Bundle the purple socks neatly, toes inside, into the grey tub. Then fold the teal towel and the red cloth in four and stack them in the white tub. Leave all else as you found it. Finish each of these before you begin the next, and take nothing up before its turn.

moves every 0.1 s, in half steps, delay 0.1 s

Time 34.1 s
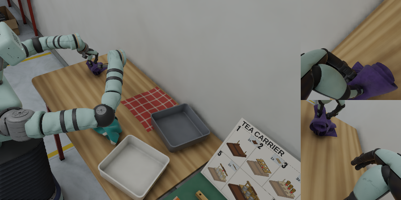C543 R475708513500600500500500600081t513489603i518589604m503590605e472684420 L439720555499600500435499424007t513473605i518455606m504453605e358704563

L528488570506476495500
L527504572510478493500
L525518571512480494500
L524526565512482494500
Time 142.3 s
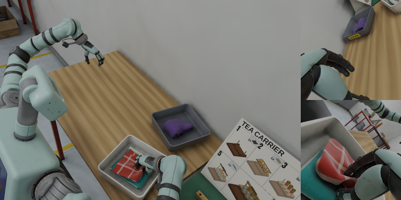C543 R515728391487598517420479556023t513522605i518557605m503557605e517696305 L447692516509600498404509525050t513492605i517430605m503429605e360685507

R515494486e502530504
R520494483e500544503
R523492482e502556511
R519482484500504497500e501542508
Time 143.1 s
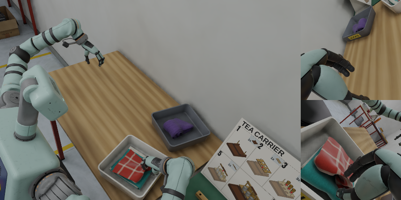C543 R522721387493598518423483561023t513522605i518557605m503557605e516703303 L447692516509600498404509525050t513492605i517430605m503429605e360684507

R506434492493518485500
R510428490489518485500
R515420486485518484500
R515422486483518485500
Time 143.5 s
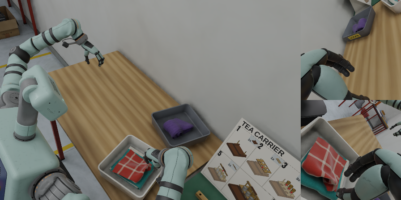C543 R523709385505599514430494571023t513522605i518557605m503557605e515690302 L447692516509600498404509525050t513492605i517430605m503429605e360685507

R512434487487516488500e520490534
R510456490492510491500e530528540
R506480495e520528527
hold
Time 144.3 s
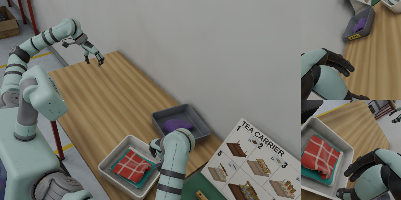C543 R528692382517598501440510579023t513522605i518557605m503557605e518687308 L447692516509600498404509525050t513492605i517430605m503429605e360685507

R497500500
hold
hold
hold
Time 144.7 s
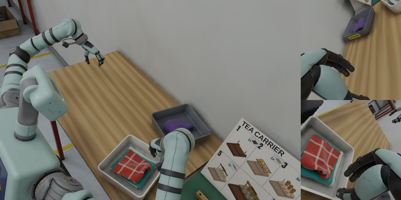C543 R528693383517599501440510579023t513522605i518557605m503557605e518687308 L447692516509600498404509525050t513492605i517430605m503429605e360685507

hold
R483518520503506502500t500504500i500496500m500496500
R466538540508512506500t500505499i500498500m500499500
R457550552514516508500t500503500m500498500
R452558559516518509500t500502500i500499500
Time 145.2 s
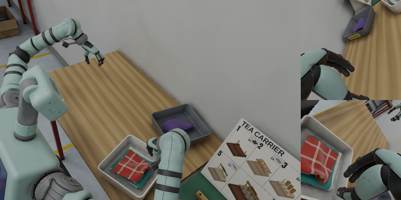C543 R524697387515599503443507582018t513524604i518555605m503555605e519690309 L447692516509600498404509525050t513492605i517430605m503429605e360685507

R452562559517518510500t500505499i499496499m500498499
R454564556517516510500t500501500i500499500m500499500
R465562541512512507500t500504499i500497499m500498500
R478558523508508503500t500498501i500500501
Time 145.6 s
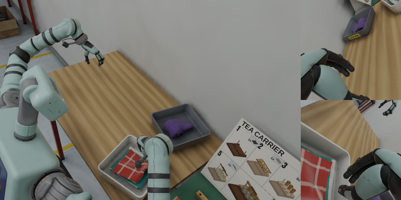C543 R514711401509599512455493589013t513528604i518553605m503554605e521704312 L447692516509600498404509525050t513492605i517430605m503429605e360685507

R491556508t500502500i500499500m500499500
R500554500t500497500i500501500
R510544490t500498500
R520528483
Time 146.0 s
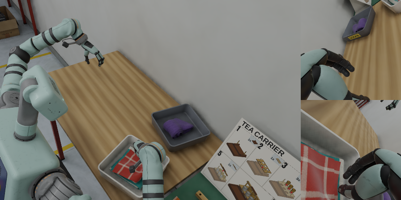C543 R512723404508599515458490590012t513528604i518552605m503553605e519714311 L447692516509600498404509525050t513492605i517430605m503429605e360685507

R525512479
R529500477
R531496475
R531496475
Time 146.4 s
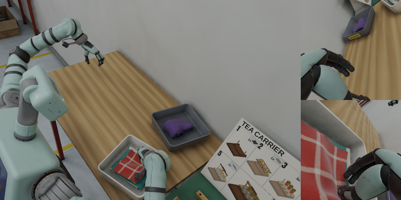C543 R517728400508598515458489590014t513526604i518553605m503553605e516716307 L447692516509600498404509525050t513492605i517430605m503429605e360685507

R531494478
R528490479e497502498
R520470483
R511448488
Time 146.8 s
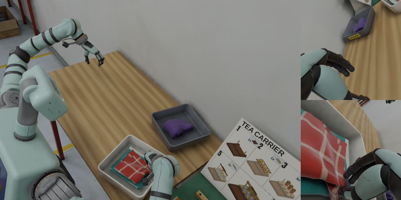C543 R524728395508598515458489590014t513526604i518553605m503553605e514716305 L447692516509600498404509525050t513492605i517430605m503429605e360685507

R506436492500500500500
R503430492
R501430486495494496500
R499430477490488493500
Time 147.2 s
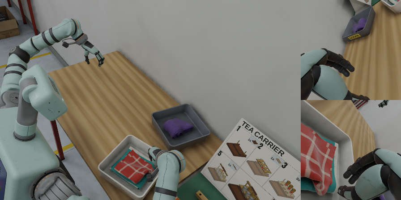C543 R527715393508598515458489590014t513526604i518553605m503553605e516707305 L447692516509600498404509525050t513492605i517430605m503429605e360685507

R501426468484482491500
R501426461481478489500
R500436463483480490500
R500450470486484492500e507466518
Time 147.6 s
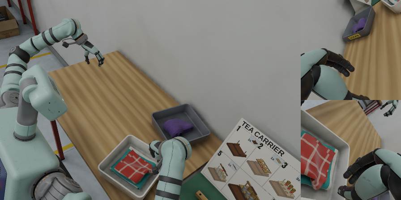C543 R527699387514599506446502584014t513526604i518553605m503553605e517690305 L447692516509600498404509525050t513492605i517430605m503429605e360685507

R500470483492490494500
R500490493
hold
hold
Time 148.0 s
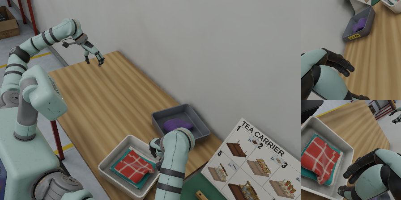C543 R528693383517598501440510579014t513526604i518553605m503553605e518685307 L447693516509600498404509525050t513492605i517430605m503429605e360685507

hold
hold
Rt500493500i500506500m500507500
Rt500488500i500512500m500512500
Rt500483500i500516500m500516500
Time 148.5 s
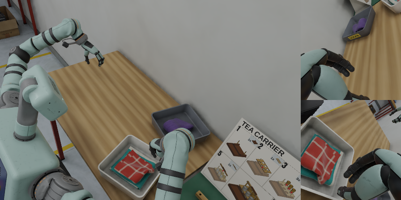C543 R528693383517598501440510579021t513523604i518556605m503556605e518685307 L447692516509600498404509525050t513492605i517430605m503429605e360685507

Rt500485500i500515500m500515500
hold
hold
Rm500501500
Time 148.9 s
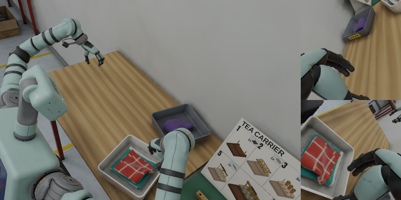C543 R528693383517598501440510579053t512507604i518572605m503573605e518685307 L447692516509600498404509525050t513492605i517430605m503429605e360685507

hold
hold
hold
hold
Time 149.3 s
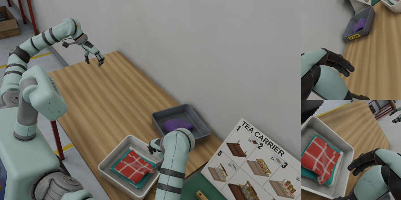C543 R528693383517598501440510579055t513506604i518573605m503573605e518685307 L447692516509600498404509525050t513492605i517430605m503429605e360685507

hold
hold
hold
hold
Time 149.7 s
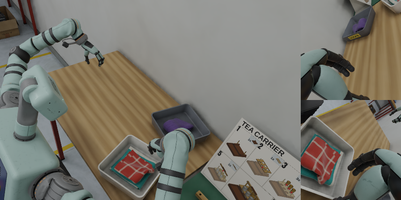C543 R528693383517598501440510579055t513506604i518573605m503573605e518685307 L447692516509600498404509525050t513492605i517430605m503429605e360685507

done
